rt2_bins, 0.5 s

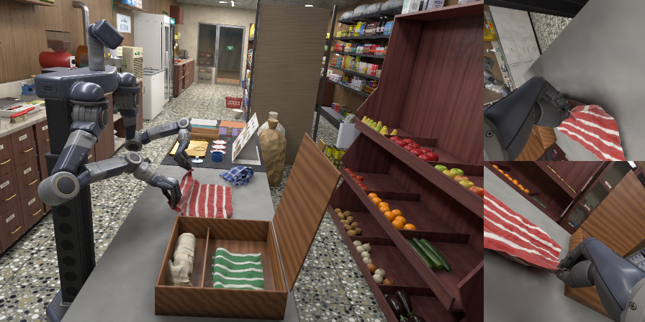R 384 -173 112, 31 0 -95, 95 0 31, 0, tips 15 40 125, 21 51 126, 3 48 125, -13 47 122, -27 49 110. L 386 219 111, 61 -34 -71, 71 63 31, 0, tips 12 -41 124, 20 -51 126, 5 -47 126, -12 -47 121, -28 -49 109. Base. Camera 584 -1406 745, 4 94 -33, 100 -2 8

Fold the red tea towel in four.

0 150 127 139 128 134 127 255 128 128 128 128 128 128 128 128 128 128 128 128 128 128 128 151 127 139 128 139 136 255 128 128 128 128 128 128 128 128 128 128 128 128 128 128 128 128 128 128
